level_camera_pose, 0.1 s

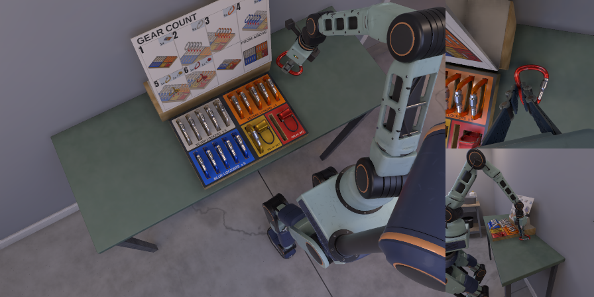R 227 1092 675, -16 98 12, 60 0 80, 9. Base. Camera 1143, 0 95 32, 100 0 0
R557773419484598512560500580009 B500500500

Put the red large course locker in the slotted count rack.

R557771416485598512563500577000
